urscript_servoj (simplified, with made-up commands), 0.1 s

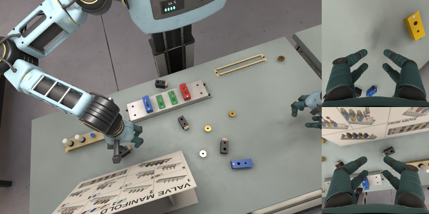R joints 41 76 -54 125 -106 86 -34, 374 -299 170, 1 0 -100, -18 -98 0, 35, tips 18 -25 131, 19 25 131, -19 25 131, -19 -25 131. L joints 58 58 -78 94 -107 76 56, 469 303 91, 0 -1 -100, 94 35 -1, 34, tips 19 25 131, 19 -25 131, -19 -25 131, -19 25 131. Torso joints 848. Base. Camera 592 -168 763, -45 1 -89, 29 95 -14
right: servoj([0.7150, 1.3335, -0.9498, 2.1841, -1.8507, 1.4925, -0.5891])
right: rq_move(176)
right: set_thumb([0.018, -0.025, 0.131])
right: set_index([0.019, 0.025, 0.131])
right: set_middle([-0.019, 0.025, 0.131])
right: set_ring([-0.019, -0.025, 0.131])
left: servoj([1.0154, 1.0207, -1.3591, 1.6418, -1.8704, 1.3248, 0.9845])
left: rq_move(177)
left: set_thumb([0.019, 0.025, 0.131])
left: set_index([0.019, -0.025, 0.131])
left: set_middle([-0.019, -0.025, 0.131])
left: set_ring([-0.019, 0.025, 0.131])
set_torso([0.848])
set_base([0.000, 0.000, 0.0000])

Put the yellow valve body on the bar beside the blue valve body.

right: servoj([0.7150, 1.3328, -0.9500, 2.1829, -1.8505, 1.4933, -0.5897])
right: set_index([0.019, 0.026, 0.131])
left: servoj([1.0126, 0.9342, -1.3200, 1.2971, -1.8335, 1.2822, 1.0572])
left: set_middle([-0.019, -0.025, 0.130])
set_base([0.000, 0.000, -0.0002])
